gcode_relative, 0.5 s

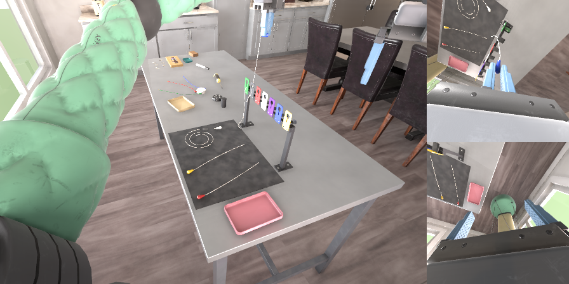R 640 -34 487, 0 0 -100, 0 -100 0, 110. L 993 370 460, -6 -3 -100, 94 -34 -4, 12. Camera 139 49 656, 66 42 -62, 54 -84 0

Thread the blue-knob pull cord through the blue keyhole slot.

T1 G91 G1 X0.0 Y0.2 Z0.0
T2 G91 G1 X1.9 Y-6.5 Z58.2 A-5.2 B-0.3 C-17.9 S8.6
